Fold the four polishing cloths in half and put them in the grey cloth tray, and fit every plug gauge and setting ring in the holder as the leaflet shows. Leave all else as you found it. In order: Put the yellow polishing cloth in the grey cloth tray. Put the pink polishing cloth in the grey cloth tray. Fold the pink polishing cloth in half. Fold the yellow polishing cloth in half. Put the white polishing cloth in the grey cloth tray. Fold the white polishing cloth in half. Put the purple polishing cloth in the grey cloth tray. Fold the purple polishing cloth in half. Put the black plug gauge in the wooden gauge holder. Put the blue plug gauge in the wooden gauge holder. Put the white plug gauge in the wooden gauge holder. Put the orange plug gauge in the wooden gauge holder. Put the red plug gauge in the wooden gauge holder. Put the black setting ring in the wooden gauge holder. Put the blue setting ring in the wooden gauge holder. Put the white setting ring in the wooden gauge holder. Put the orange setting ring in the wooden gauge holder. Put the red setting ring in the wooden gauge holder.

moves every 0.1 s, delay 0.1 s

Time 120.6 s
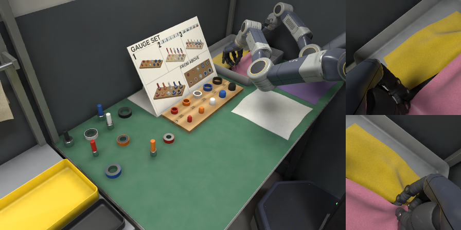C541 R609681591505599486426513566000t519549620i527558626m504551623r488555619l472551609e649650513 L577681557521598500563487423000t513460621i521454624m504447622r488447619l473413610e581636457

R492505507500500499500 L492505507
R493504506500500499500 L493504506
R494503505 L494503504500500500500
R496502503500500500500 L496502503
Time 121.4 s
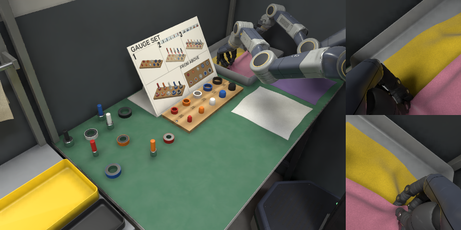C541 R604685596507598484426516565000t519549620i527558626m504551623r488555619l472551609e647646518 L572685562522598498562485423000t513460621i521454624m504447622r488447619l473413610e583632463

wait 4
Rt500515492i493484494m501500499r500503501l499505501 Lt505482492i498511494m500498500r500496501l499500500
Rt497493501i494498498m500511501r500511502l499512501 Lt503501500i500492501m500489503r500492501l500507501
Rt496475504i496510499m500520502r500511502l500520501 Lt503517503i500477502m500484503r499482502l501511499
Rt496470505i497513499m500520503r500511501 Lt503521504i500476501m500484503l500509499
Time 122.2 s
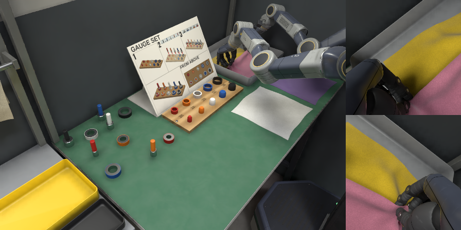C541 R604685596507599484426516565000t518548620i523561626m504555623r487562621l471559610e647646518 L572685562522598498563485423000t512459621i521449625m504441624r488442620l473419611e583632463

Rt498473503i498514500m500516501r500509500 Lt502520503i499480499m500490501r499489501
Rt500489501i499507501m500506501l501506499 L501499499t500508501i500492499r500495500l499500499
Rt500498500i500501500m500501500 Lt500501500
hold
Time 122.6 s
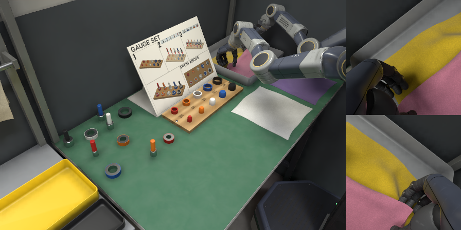C541 R604685596507599484426516565040t515519624i521574626m504574625r487573621l472574610e647646518 L572685562522598498563485424038t515480625i521427625m504428625r487427622l472425610e584632463

R501498499 L500498499i500501500
R501496499t500501500 L500496499
R500494499 L501494498
R500492499 L501493498
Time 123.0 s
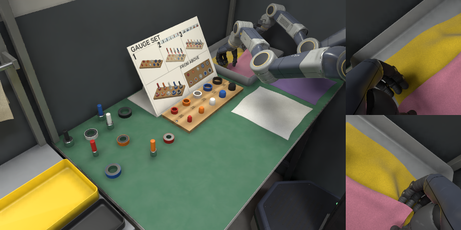C541 R604684596507599484426516566037t515521624i521572625m504573625r487573621l472575609e647646518 L572684562522598498563484424037t515479625i521427625m504428625r487427622l472425609e583632463

R501490498 L501490498e497493502
R502487497 L502486497
R505484494 L505484494
R508483492 L508484492
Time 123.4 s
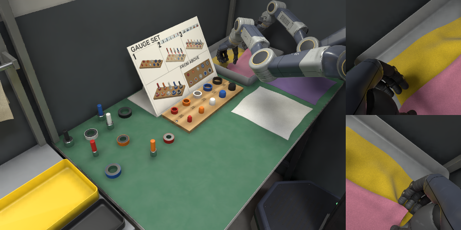C541 R605679596507599484426516566037t515521624i521572625m504573625r487573621l472575609e647645518 L573679561522598498563485424036t515479625i521427625m504428625r488427622l472425609e581630462

R512484488 L512485488
R515487485 L515487485
R516491484 L516491484
R515494485 L516494485499500499500
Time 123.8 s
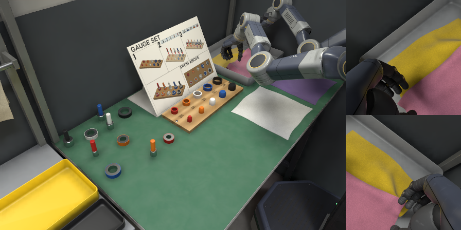C541 R609674592507599485426515566037t515521624i521572625m504573625r487573621l472575609e647646515 L577674557522598499563485424036t515479625i521427625m504428625r488427622l472425609e579632459

R512497489e500503494 L512497489
R507498494 L507498493
R503499497 L503499496500500500500
L501500498
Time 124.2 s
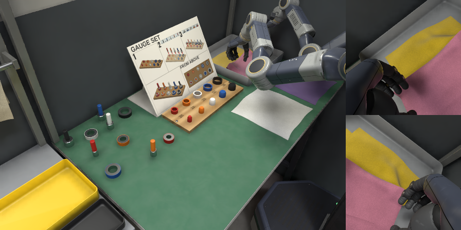C541 R614672587507599484426516566037t515521624i521572625m504573625r487573621l472575609e648649512 L583672552522597498563484424036t515479625i521427625m504428625r488427622l472425609e578634456

hold
hold
R500503498t500503500i500497500m500497500r500497500l500497500 L501503498t500496500i500503500m500504500r500503500l500503500
R499507497t500510500i500490500m500489500r500490500l500489500 L502507497t500494500i500510500m500505500r500511500l500510500
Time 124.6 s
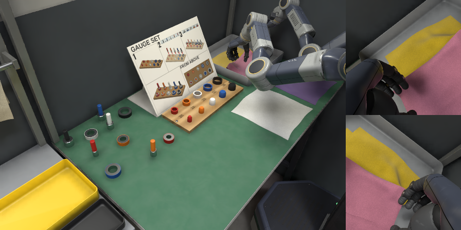C541 R614673587507599484426516566036t515522624i521572625m504572625r487573621l472575609e648649512 L583673552522597498563484424035t515478625i521428625m504428625r488427622l472425609e579635456

R498512497t501510498i500496499m500498499r500494500l500494500 L503511496i500510500m500505500r500510500l500510500
R498514496t500502500i500498500m500498500r500498500l500498500 L503514496t499495500i500505500m500505500r500505500l500505500e500505496
R498516496t500503500i500497500m500496500r500497500l500497500 L503516496t499495500i500503500m500505500r500502500l500502500
R498516496t501511497i499493499m500494499 L503516495t500499500i499500500m500501500
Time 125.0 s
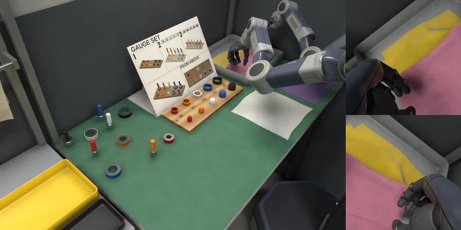C541 R613679586507598484426516565023t515529624i521566625m504567625r487566621l472568609e649652510 L584679551522597498563484424021t515471625i521437625m504435626r487436622l472434610e579638454

R499516497t500501500i500499500m500498500r500497500 L503516496t501492498i500505499m500502499
R500515498t500504499i500498499m500499499r500498500 L503516497t500499500i500501500m500501500
R500512499t501513496i500493498m500496499r500499500 L502513498t501492498i500503499m500503499
R500510499t500500501i500500501m500499500 L502509498t501488496i500505498m500504499
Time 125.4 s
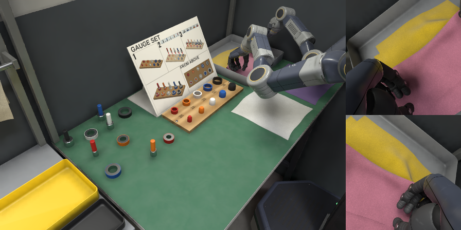C541 R613686585507598484426516565010t516537622i521561624m504562624r487563621l472565609e651654508 L585686550523597498563484424014t515467624i521440625m504437625r487437622l472435610e580641452

R501505499t501508497i500496499m500497499 L501504498t500501500i500498500m500501500
Rt499493502i500504501m500501501 Lt499506502i500497501
Rt499492502i500502501m500501501
R500499499
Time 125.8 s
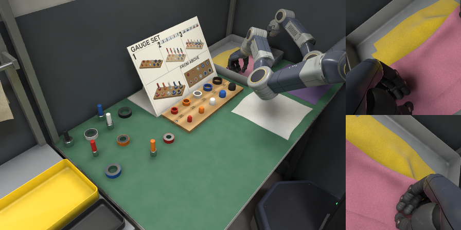C541 R613687585507598484426516566006t516539622i521560624m504561624r487562621l472565609e652655508 L585687550522597498563484424013t515466624i521439625m504438625r487437622l472435610e581641452

hold
R500500499 L501500499
hold
R501501498 L501501499
R501501498
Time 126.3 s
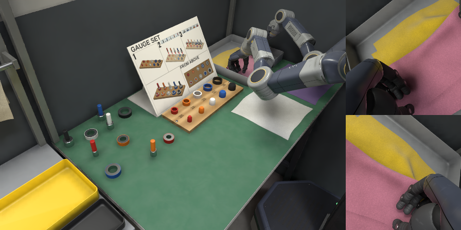C541 R613688585507598484426516565016t515532624i521562625m504562625r487562621l472565609e652655508 L585687550522597498563484424015t515468625i521438625m504438625r487437622l472435610e581642452

R501501499
hold
R501501499
hold
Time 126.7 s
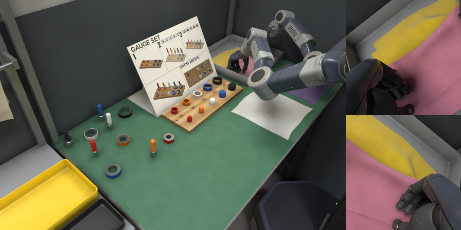C541 R613688585507599484426516566016t515531624i521562625m504562625r487562621l472565609e652655507 L585688550522597498563484424015t515468625i521438625m504438625r487437622l472435610e581642452

hold
L501500499
R500500499
hold
R501501499
hold
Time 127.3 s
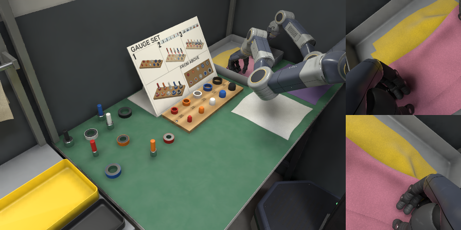C541 R613689585507599484426516566016t515531624i521562625m504562625r487562621l472565609e653655507 L585688550522597498563484424015t515468625i521438625m504438625r487437622l472435610e581642452

L500500499
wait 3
R501501498m501501501
L501501499
hold
hold
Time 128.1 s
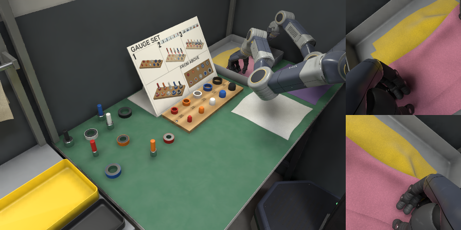C541 R613689585507599485426515566016t515531624i521562625m505562625r487562621l472565609e653655507 L585688550522597498563484424015t515468625i521438625m504438625r487437622l472435610e581642452

R501501498m500502501 L501500498
R502501496m499502501 L502500497
R504501495 L503500496
R505501494 L504500496
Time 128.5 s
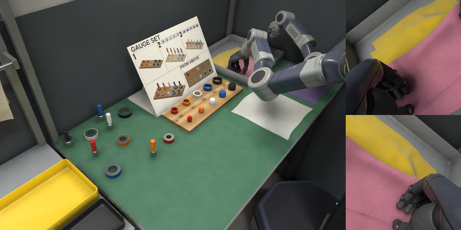C541 R613689584507599485426515566016t515531624i521562625m504563625r487562621l472565609e653656507 L585689549522597498563484424015t515468625i521438625m504438625r487437622l472435610e581642451

R505501495 L504500497
R505501495 L503500497
R505501495m500500501 L503500497
R505501495 L503500496
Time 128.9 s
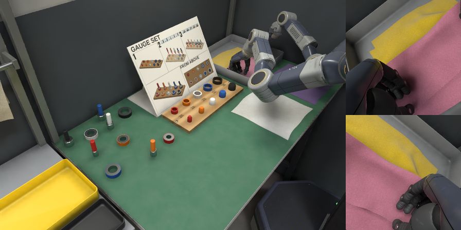C541 R615689583507599485426515566016t515531624i521562625m504563625r487562621l472565609e654657505 L587689548522597498563484424015t515468625i521438625m504438625r487437622l472435610e581643450

R506501495 L504500496m499500501
R506501495 L503500497
R505500495 L503500497
R505500495m500499500 L504501496
